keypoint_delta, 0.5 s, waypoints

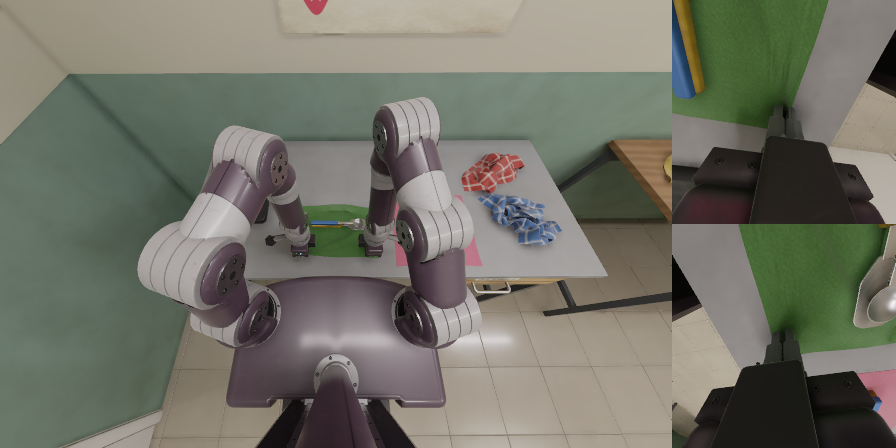R 117 749 286, 0 100 0, 1 0 100, 6. L -111 749 286, 0 100 0, -1 0 -100, 6. Base. Head 0 62. Camera 1562, 0 88 47, 100 0 0

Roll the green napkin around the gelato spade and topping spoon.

R500502503501499506501499496 L500503503500499506500499496 B500500500
